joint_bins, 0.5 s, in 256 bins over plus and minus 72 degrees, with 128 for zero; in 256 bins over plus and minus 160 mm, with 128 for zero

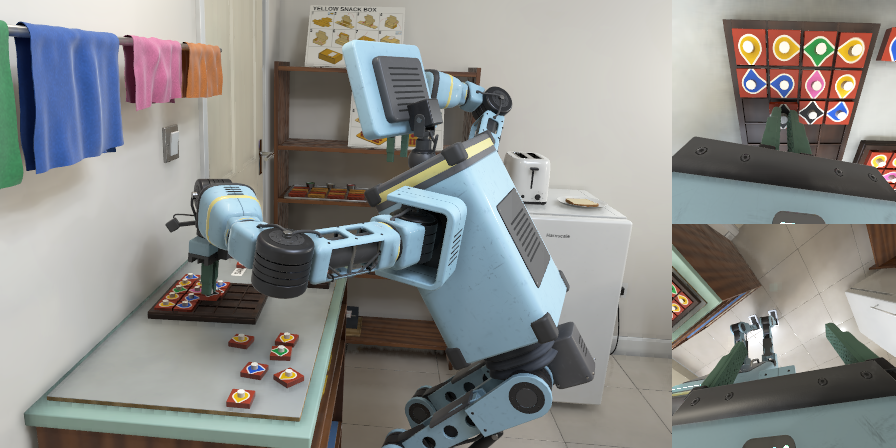R joints 38 129 34 121 143 -97 44, 311 -300 1133, 0 0 -100, 0 -100 0, 110. L joints 128 74 -85 110 92 -96 46, 475 408 917, 9 1 -100, 17 -98 0, 10. Torso joints 325. Base. Camera -266 1342 1392, 41 -87 -27, -90 -43 3

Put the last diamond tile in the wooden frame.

128 128 128 128 128 128 128 255 125 128 127 128 126 131 127 1 128 128 128 128
